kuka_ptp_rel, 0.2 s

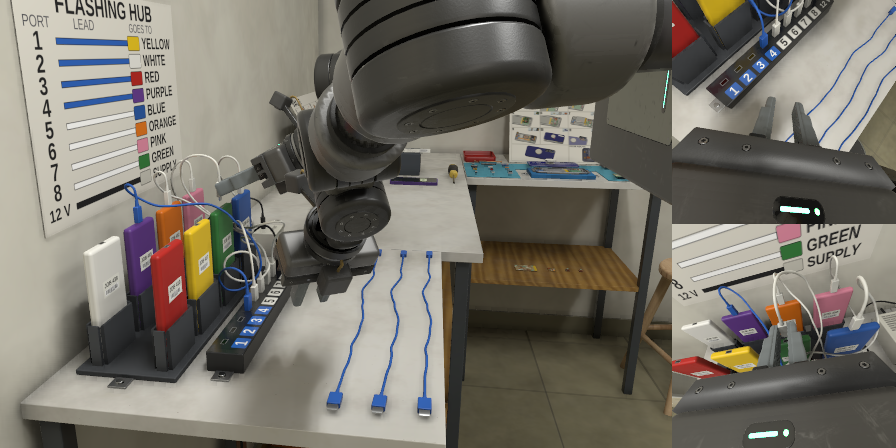R joints 89 16 -101 99 -66 -67 -14, 690 -108 195, 91 -4 -42, -5 -100 0, 11. L joints 90 34 -114 112 -27 -16 -84, 531 72 96, 30 -57 -77, -88 -47 1, 25. Torso joints 692. Base. Camera 416 777 394, 11 -95 -28, -99 -11 0

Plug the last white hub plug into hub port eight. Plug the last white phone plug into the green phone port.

R: PTP_REL {A1 -0.17, A2 0.01, A3 -1.00, A4 -0.30, A5 1.94, A6 -0.16, A7 -1.00}
R: GRIP(0.3)
